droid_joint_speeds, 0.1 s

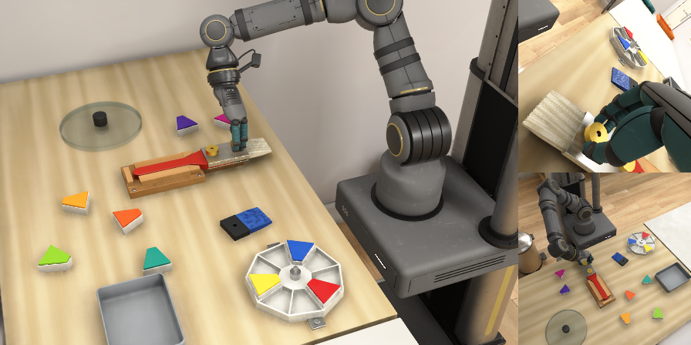R joints -87 -38 -107 95 -1 82 -104, 379 -153 50, 1 0 -100, 10 99 0, 21, tips 13 22 104, 18 57 105, 4 56 105. Torso joints 348. Base. Camera 716 878 843, -27 -73 -63, -94 35 0

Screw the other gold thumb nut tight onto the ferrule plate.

[0.00, -0.01, 0.01, 0.00, -0.01, 0.00, 0.01, 0.83, 0.005, 0.074, -0.019, 0.000, -0.048, -0.017, 0.000, -0.036, -0.009, 0.000, 0.000, 0.000, 0.00]
